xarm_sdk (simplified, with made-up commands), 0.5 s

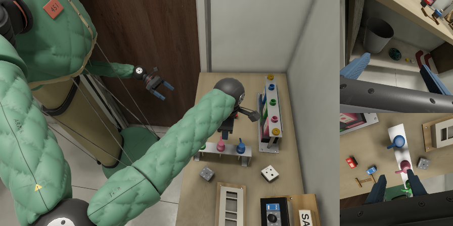R 696 -280 1007, 1 -1 -100, -16 -99 0, 46. L 397 129 756, 79 -43 -44, -31 -89 33, 110. Base. Camera 640 -683 1693, -19 57 -80, 98 8 -17
right.set_servo_cartesian([695.7, -280.3, 1006.7, 179.7, -0.4, -9.4])
right.set_gripper_position(353)
left.set_servo_cartesian([396.9, 129.2, 756.0, 143.7, -56.7, 12.5])
left.set_gripper_position(850)
base.move(0.0, 0.0, 0.0)

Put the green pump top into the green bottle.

right.set_servo_cartesian([616.1, -293.6, 995.5, 179.9, 0.2, 28.8])
left.set_servo_cartesian([396.8, 129.2, 756.0, 143.7, -56.7, 12.5])
base.move(0.0, 0.1, 0.0)
